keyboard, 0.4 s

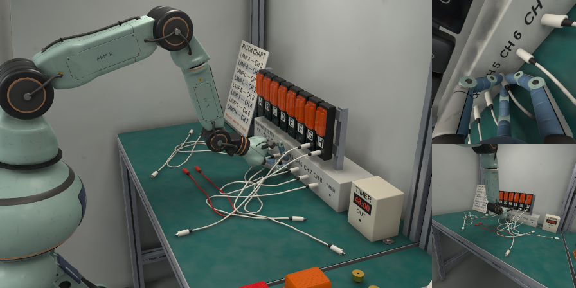R 201 645 1339, 84 47 26, -41 88 -25, 6, tips 0 -11 143, 9 6 144, -10 7 144. Base. Camera 681, -1 40 92, 100 2 0

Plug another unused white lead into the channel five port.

> a8 s3 z5 thumb 0 -2 1 index 0 1 0 middle 0 0 -1
